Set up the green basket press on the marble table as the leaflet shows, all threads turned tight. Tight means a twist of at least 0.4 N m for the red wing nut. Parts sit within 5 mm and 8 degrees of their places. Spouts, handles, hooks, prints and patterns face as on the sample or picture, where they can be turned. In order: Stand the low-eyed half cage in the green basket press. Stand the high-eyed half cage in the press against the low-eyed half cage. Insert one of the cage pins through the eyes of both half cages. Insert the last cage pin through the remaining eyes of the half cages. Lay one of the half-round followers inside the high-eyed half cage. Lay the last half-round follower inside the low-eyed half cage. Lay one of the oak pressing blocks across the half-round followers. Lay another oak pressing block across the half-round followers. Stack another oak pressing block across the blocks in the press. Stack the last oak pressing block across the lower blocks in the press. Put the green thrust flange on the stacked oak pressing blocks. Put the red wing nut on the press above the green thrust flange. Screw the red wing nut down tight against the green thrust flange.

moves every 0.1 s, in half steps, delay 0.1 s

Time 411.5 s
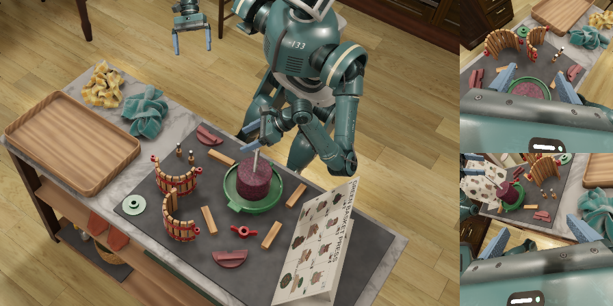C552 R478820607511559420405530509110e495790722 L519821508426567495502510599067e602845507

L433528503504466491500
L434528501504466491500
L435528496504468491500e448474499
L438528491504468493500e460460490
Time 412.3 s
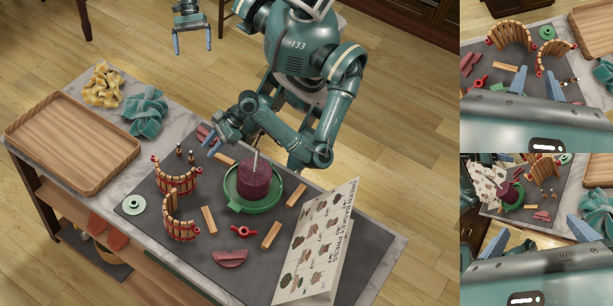C552 R478820607511559420405530509110e495791722 L491835504446578467454505589035e579832507

L449528462507468494500e450470513
L450528459509468494500e452466515
L450528457509468496500e449464519
L449528455510468497500
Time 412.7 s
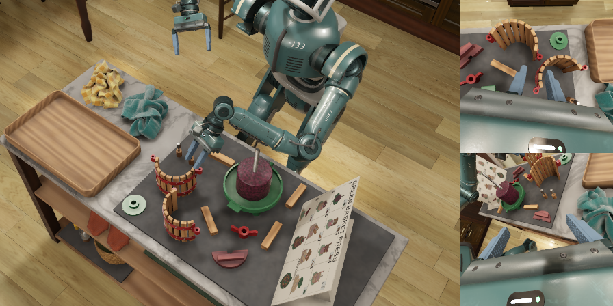C552 R478820607511559420405530509110e495790722 L479841495459582460433503574035e568825510

L450530459510468497500e441468534
L455526464507472496500e445460535
L463520468506476498500e449462536
L472514478506482500500
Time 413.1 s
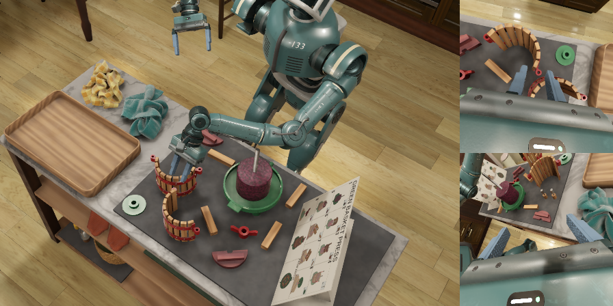C552 R478820607511560420405530509110e495790722 L470846487470585457419502559035e558819516

L482512486504490499500
L492506494502496499500
L498502499
hold
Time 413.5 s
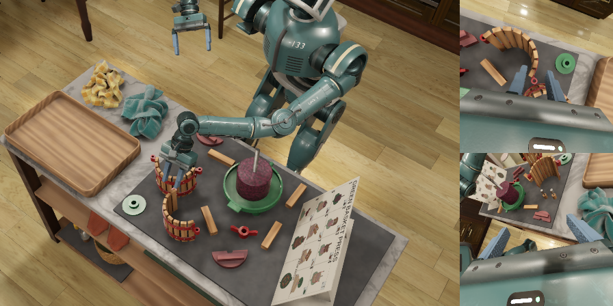C552 R478820607511559420405530509110e495790722 L465848483475587457414501551035e551814522

hold
hold
hold
L498512494
L495526489
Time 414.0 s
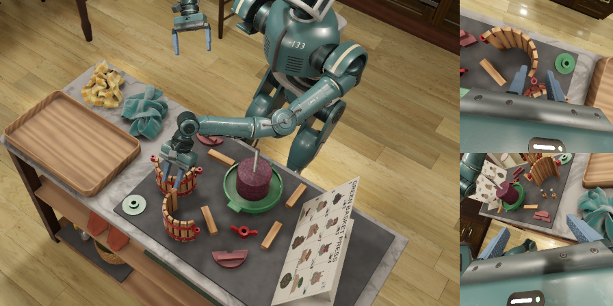C552 R478820607511559420405530509110e495790722 L465848483475587457414500551035e551814522

L492534486501498502500
L492536486
L493534487
L493528489
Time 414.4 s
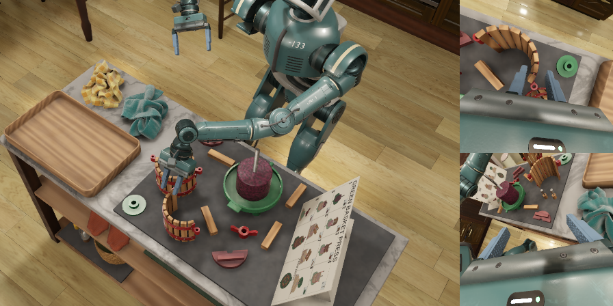C552 R478820607511559420405530509110e495790722 L464856480474587457414499550035e549815525

L496524491
L498520492
L499512496
hold
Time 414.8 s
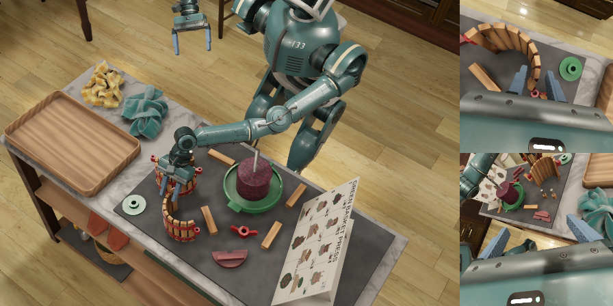C552 R478820607511559420405530509110e495790722 L463861478474587457414499550035e548816527

hold
L500500500500500500465
L500500500
hold
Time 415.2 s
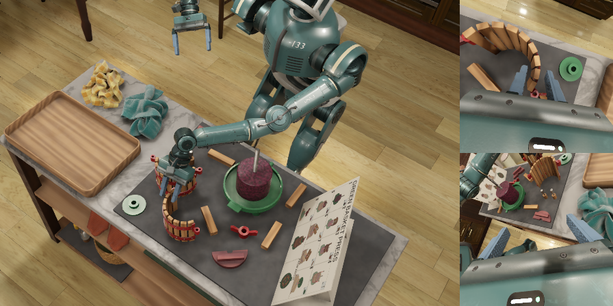C552 R478820607511559420405530509110e495790722 L463861478474587457414499550025e548816527

hold
hold
hold
hold
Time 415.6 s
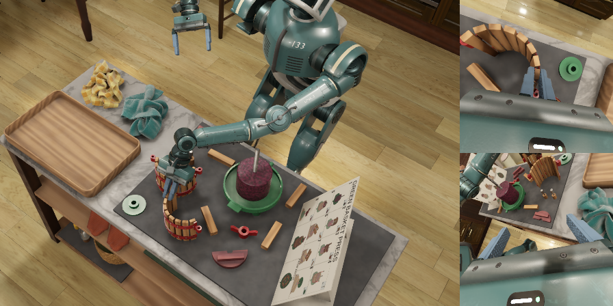C552 R478820607511559420405530509110e495790722 L463861478474587457414499550010e548816527

hold
L500482500
L502460499499498498500
L513436501498492501500
L531426506498486501500e531484459
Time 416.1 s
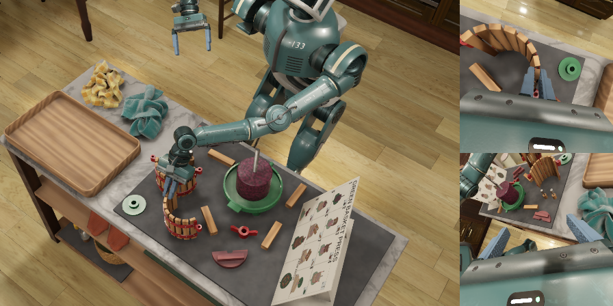C552 R478820606511559420405530509110e495790722 L463856478475587458413499549010e549813525

L556434508498484499500
L578448513498482499500
L591460516498482501500
L595462516498482501500e574500442
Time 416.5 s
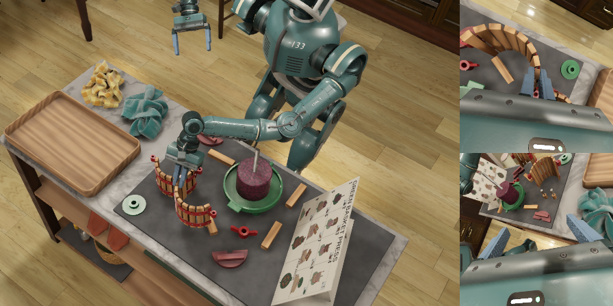C552 R478820607511559420405530509110e495790722 L477843481481587454407499537010e561814512

L598466518499480498500e575476445
L598472520499480498500e572470452
L590490528499482498500e567472462
L579508535499482498500e560470470
